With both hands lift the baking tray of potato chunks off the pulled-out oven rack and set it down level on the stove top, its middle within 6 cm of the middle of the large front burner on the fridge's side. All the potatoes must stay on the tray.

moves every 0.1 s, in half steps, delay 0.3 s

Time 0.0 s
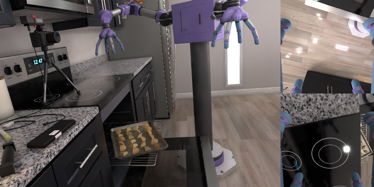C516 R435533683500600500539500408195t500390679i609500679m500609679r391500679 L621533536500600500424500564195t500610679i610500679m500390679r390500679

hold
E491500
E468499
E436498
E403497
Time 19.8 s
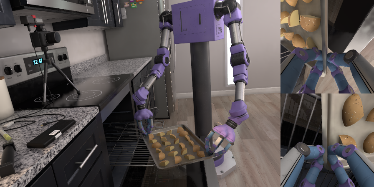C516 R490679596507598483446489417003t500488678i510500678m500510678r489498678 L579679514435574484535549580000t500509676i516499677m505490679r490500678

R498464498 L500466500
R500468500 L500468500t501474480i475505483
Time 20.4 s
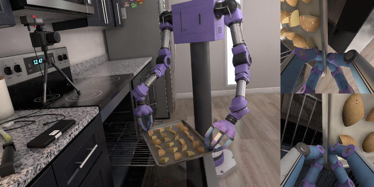C516 R490671596507598483446489417003t500488678i510500678m500510678r489498678 L579672514435574484536548580000t500509676i516499677m504489679r490500678

hold
R502492512500502500500 L500492508
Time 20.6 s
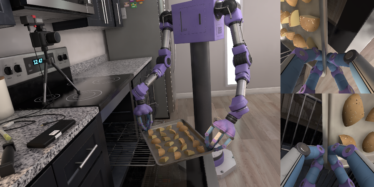C516 R490670596507598483446489417003t500488678i510500678m500510678r489498678 L579672514435574484536548580000t500509676i516499677m504489679r490500678

R505486524 L503486520500502502500
R512478546500504502500 L503476536500504502500
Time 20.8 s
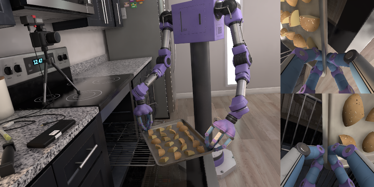C516 R490670596507598483446489417003t500488678i510500678m501510678r489498678 L579672514435574484535548580000t500509676i516499677m504489679r490500678

R516468562500504502500 L504468548500506504500
R523462581500506500500i465497472r533505475 L506460562500508504500
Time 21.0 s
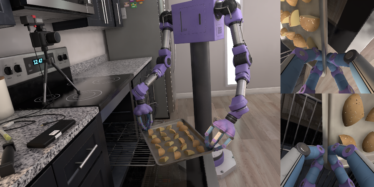C516 R491669598508598483445490417003t500488678i510500678m501510678r489498678 L579671515435574484536548580000t500509676i516499677m504489679r490500678

R523458591500506500500 L506458572500508504500
R525456599502506500500 L505454576500508504500t501473479i475506483m482530478r532500476
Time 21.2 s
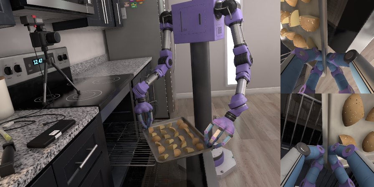C516 R492667603507598483444490418003t500488678i510500678m501510678r489498678 L579669519435575485537548580000t500509676i516499677m504489679r490500678

R527456601502506500500 L505454578500510504500
R527456601502506500500 L505452578500510504500
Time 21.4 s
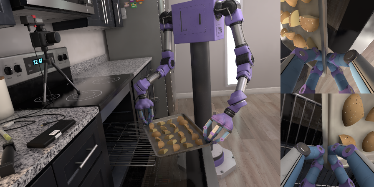C516 R494663611507598482442489419003t500488678i510500678m501510678r489498678 L580665526434574487539548579000t500509676i516499677m504489679r490500678

R527454601502508500500 L505454578502510504500
R525452599502508502500 L505452578502510504500
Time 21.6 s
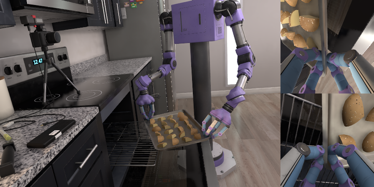C516 R498657624506598483440490421003t500488678i510500678m501510678r489498678 L581659536434574489541548577000t500509676i516499677m504489679r490500678

R525450597502506500500t501523484i465496472r532506476 L500448574502510504500
R521440593502506500500 L494438568502510504500
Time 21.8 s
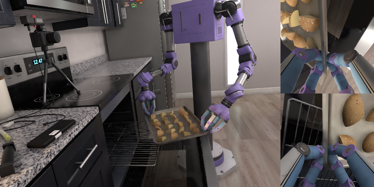C516 R500654632505598483438490422003t500488678i510500678m501510678r489498678 L581656542434574491543548576000t500509676i516499677m504489679r490500678

R513428584502508500500 L484426559502512504500
R502414566502510500500 L471412539502512504500
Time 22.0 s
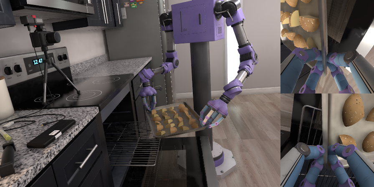C516 R503649642504598483436489424003t500488678i510500678m501510678r489498678 L582651550433574493545548575000t500509676i516499677m504489679r490500678

R492406546504510500500 L459402519502512504500
R481400527504508502500 L450398500502512506500
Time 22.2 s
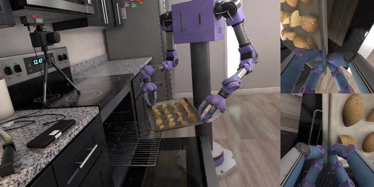C516 R505643652504598483434490425003t500488678i510500678m501510678r489498678 L581645557433574495547548574000t500509676i516499677m504489679r490500678

R476400511502508502500 L446398488502514506500t501473478i475507483
R472402501502506500500 L443398480502512504500
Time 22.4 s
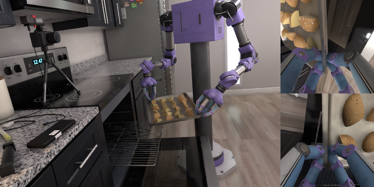C516 R505633658503598483431490428003t500488678i510500678m501510678r489498678 L578636561433574498550548572000t500509676i516499677m504489679r490500678

R472402497504506500500 L441398476502512504500
R472402497504508500500t501523484i464495472m502467475r533507476 L443400476502512504500
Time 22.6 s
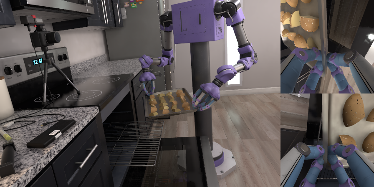C516 R503623660502599484429490430003t500488678i510500678m501510678r489498678 L572625561432573501553548570000t500509676i516499677m504489679r490500678

R472402497502508500500 L443400476502512504500
R470402497502508502500 L443400478502510504500
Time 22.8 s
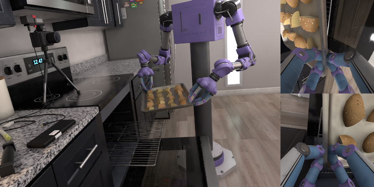C516 R500613660502599484428490432002t500488678i510500678m500510678r489498678 L567615559432573504555548568000t500509676i516499677m504489679r490500678

R470402495502506502500 L443400478504510506500
R470402495502506500500 L443402480504512506500
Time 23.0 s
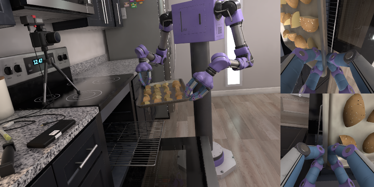C516 R498603660502599485426491434002t500488678i510500678m500510678r489498678 L561605556432573507558548566000t500509676i516499677m504489679r490501678

R468404499504508500500t501523484i464494472m500466474r533508475 L439404482502512504500
R462410503504508502500 L432408486502512504500
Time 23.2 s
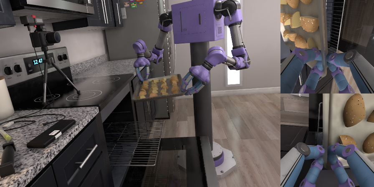C516 R495593660500599485424491436002t500488678i510500678m500510678r489498678 L555595554432573509560547565000t500509676i516499677m504489679r490501678

R454416506504508502500 L424414489504512506500t500480486i474507481m484531477r534499474
R444426512504508500500 L414424495504512506500
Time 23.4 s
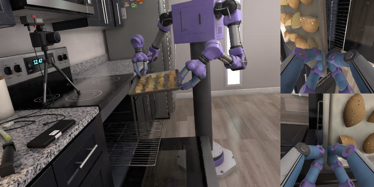C516 R492583659501599486422491438002t500488678i510500678m500510678r489498678 L549585552432572512562547563000t500509676i517499677m504489679r490501678

R439436518504508502500 L408436501504514506500r534498474
R433450524504506502500 L400450507504514506500i474508481
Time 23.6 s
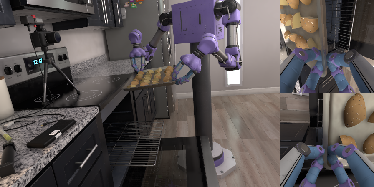C516 R488575659499599487421491440002t500488678i510500678m500510678r489498678 L542576551433572515564547560000t500509676i517499677m504489679r490501678

R429464528504506502500 L396464511506514506500
R423480533504506502500t501523484i465493472m500466473r533509475 L393478520506514506500
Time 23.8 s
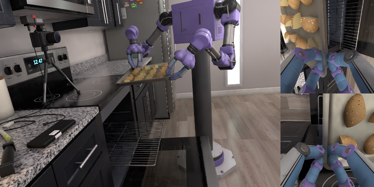C516 R482567661500599488419493442002t500488678i510500678m500510678r489498678 L532569550433572519566547558000t500509676i517499677m504489679r490501678

R421492537504506502500 L393492524506514506500i473508481
R419502539504504502500 L393502528506512506500
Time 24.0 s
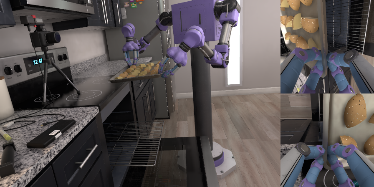C516 R475563663499599489417493444002t500488678i510500678m500510678r489498678 L522565551433571523569547555000t500509676i517499677m504489679r490501678

R417508541504504502500 L395510529506512506500i473508480
R419514541506504504500 L395514531506512508500
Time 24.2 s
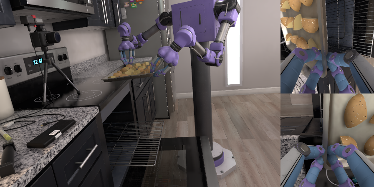C516 R467561667499600491416494446002t500488678i510500678m500510678r489498678 L510563554434570527571547552000t500509676i517499677m504490679r490501678

R419516541506504504500t501523484r533511475 L395516529506512508500i472509480
R425520538506504502500 L401520527506512508500m483530478r534497475
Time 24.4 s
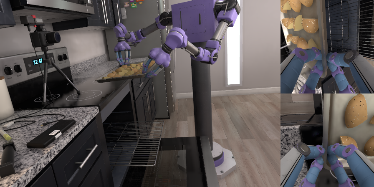C516 R459562671499600492415495447002t500488678i510500678m500510678r489498679 L499564557435570530573546550000t500509676i517499677m504490679r490501678

R429524536 L409524527506512506500i472509479
R445532528504502504500 L429532522506508506500
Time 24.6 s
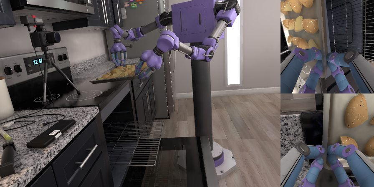C516 R450564675498600494414495449002t500488678i510500678m500510678r489498679 L488566560436569534575546548000t500510676i517499678m504490679r490501678

R461538521504502504500 L446536516506506506500r533496475
R480534513t501523484i465491473m500467474r534512474 L472534509i471510478m483529478
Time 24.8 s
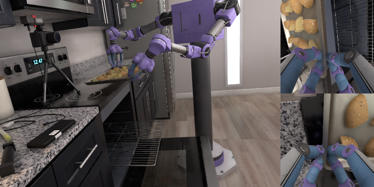C516 R442566679498600495413496450002t500488678i510501678m500510678r488498679 L478568563437568537576546545000t500510677i518499678m504490679r490502678

R494528504504500502500 L490526502504504506500
R502520502 L502520500
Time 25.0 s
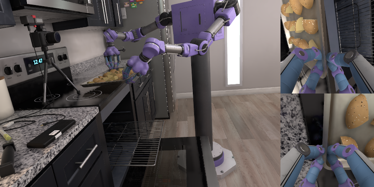C516 R436570682498600496413496451002t500488678i510501678m500510678r488498679 L470572565438568539577546544000t500510677i518499678m504490679r490502678

R504518500t501523484 L504518498
R502516502t501524484 L504518500r533495476
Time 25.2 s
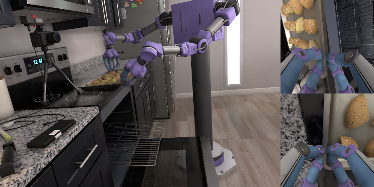C516 R434574683498600496413496452002t500488678i510501678m500510678r488498679 L467576566438568539577546543000t500510677i518499678m504490679r490502677

R502514502t501524484r534513474 L504516500
Rt501524484 L504510500i470510477
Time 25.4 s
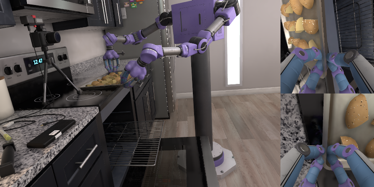C516 R434576683497600496412496452002t500487678i510501678m500510678r488498679 L467578566437567539577547543000t500510677i518499678m504490679r490502677

R504502502t501524483i465490472 L504504500t501477484i470511477m482529478r532496477
Rt501524483 Lt500478485m483528479r533495477
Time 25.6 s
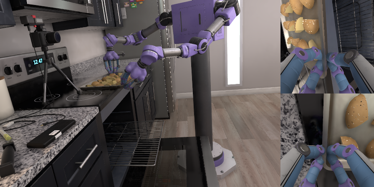C516 R434578683497600496413495452003t500487678i510501678m500510678r488498679 L467580566437567539577547543000t500510677i518499678m504490679r490502677

Rt501524484r534514474 Li470510477
Rt501524484
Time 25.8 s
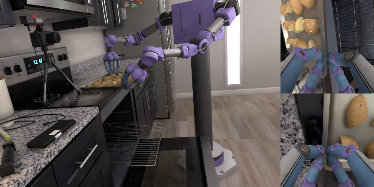C516 R435579682497600496413495452003t500487678i510501678m500510678r488498679 L467580566436566539576548543001t500510677i518499678m504490679r490502677

Rt501524483i465489472 L502504502t500489493i484504490m493516490r517497489
Rt501524483 Lt500501500i499500500m500501500r501500500
Rt501524483 Lt500502500i502500500m500498500r498500500
Rt501524483r534515473 Lt500505500i504501499m499496499r496500500
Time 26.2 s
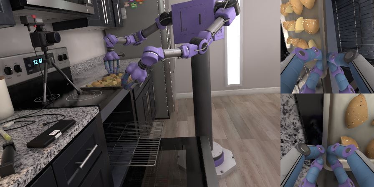C516 R435579682496600496413495452003t500487678i510501678m500510678r488498679 L468580566436566539576548543001t500510677i518499678m504490679r490502678

Rt501524483i465488472 Lt500510500i510502499m498486498r488500500
Rt501524483 Lt500515501i520503499m496475499r477499500
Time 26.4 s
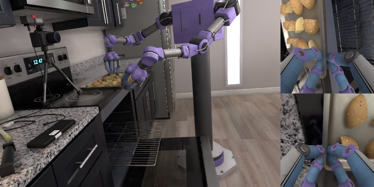C516 R435579682496600496413495452003t500487678i510501678m500510678r488498679 L468580566436566540577548543003t500511677i519498679m505488680r489501678

Rt501524483 Lt500516502i521503500m496479500r477498501
Rt501524483 Li509501501m497490501r488499501
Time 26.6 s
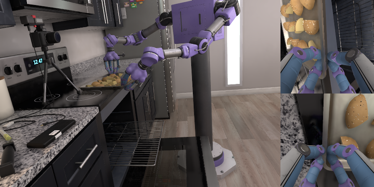C516 R435579682496600496413495452003t500487678i510501678m500510678r488498679 L468581566437566541577547543008t500514677i522498678m505486679r486502678

Rt502524483r534516473 Li497500501m499499500r498499501
Rt502524483i465487472 Lt500502500i492499501m500502501
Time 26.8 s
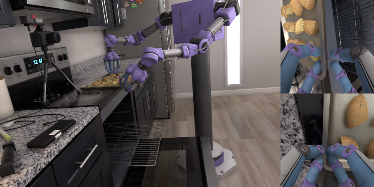C516 R435579682496600496413495452003t500487678i510501678m500510678r488498679 L468581566437566541577547543033t500524678i533500677m502471678r473501677

Rt502524483 Lm500502500
Rt502524483 L500498498i497500500
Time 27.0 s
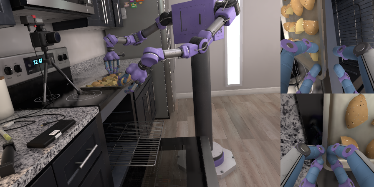C516 R435579682496600496413495452003t500487678i510501678m500510678r488498679 L468581566437565541577547543046t500531679i540500678m500465679r465500678

Rt502524483 L504496498
Rt502524483r534517473 L506492498
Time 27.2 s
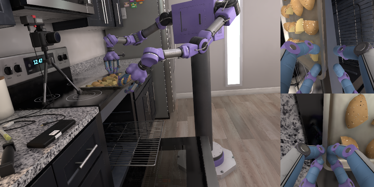C516 R435579682496600496413495452003t500487678i510501678m500510678r488498679 L468581566437565541577547543046t500532679i534500679m500466679r467500679

Rt502524483i465486473 L512486496
Rt502524483 L520472493
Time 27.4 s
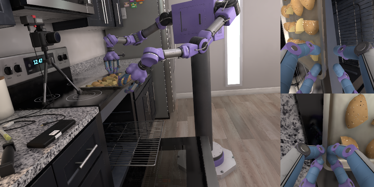C516 R435579682496600496412495452003t500487678i510501678m500510678r488498679 L468581566437565541577547543045t500532679i533500679m500467679r467500679

R500500502t502524483 L534456489t500512500i512500500m500488500r488500500
R500498502t502524483 L548436484t500524500i524500500m500476500r476500500
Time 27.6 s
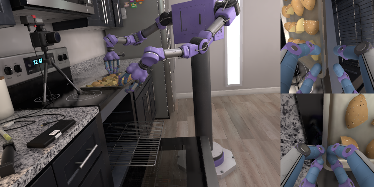C516 R435579682496600496412495452003t500487678i510501678m500510678r488498679 L469580566437565541577547543045t500532679i533500679m500467679r467500679

R496496506t502524483r534518473 L553426480t500524500i525500500m500475500r475500500
R488494514t502524483 L553424480t500515500
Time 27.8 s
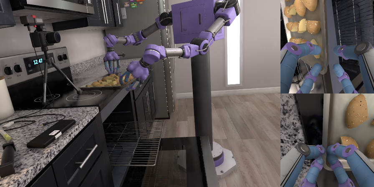C516 R435579682496600496412495452003t500487678i510501678m500510678r488498679 L471576565437565541577547543046t500533679i533500679m500467679r467500679

R475494527t502524483i465485472 L546434484
R461494539t502524483 L532450489
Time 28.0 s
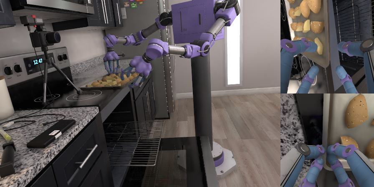C516 R435579682497600496412495452003t500487678i510501678m500510678r488498679 L477569563436566541577547543078t500550679i548500679m500452679r452500679

R450494550t502524483 L518470493
R444496554t502524482r533518473 L508486498
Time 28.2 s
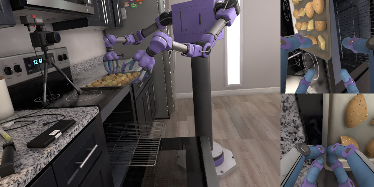C516 R433578684497600496413495452003t500487678i510501678m500510678r489498679 L482561561436566541577547543097t500559679i558500679m500442679r442500679

R444496554t502524482
R446496554t502524482
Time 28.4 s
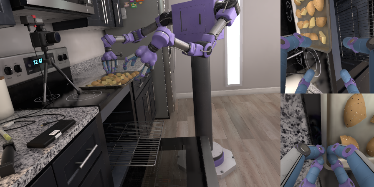C516 R428578688497600496413495452003t500487678i511500678m501510678r489499679 L485557560436566541577547543099t500559679i560500679m500440679r440500679

R446496554t502525483
R448496552t502525483r532518474
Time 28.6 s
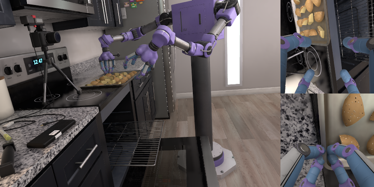C516 R422578693497600496413495451003t500487678i511500678m501510678r489499679 L486556560437565541577547543099t500559679i560500679m500440679r440500679

R455498543t502525483m498466473
R469500533t502525482
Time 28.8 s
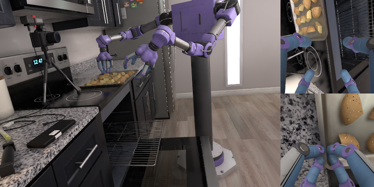C516 R416578699497600496413495451003t500487678i511499678m502510678r489499678 L485556560437565541577547543099t500559679i560500679m500440679r440500679

R483502521t502525482
Rt502525483r531518475
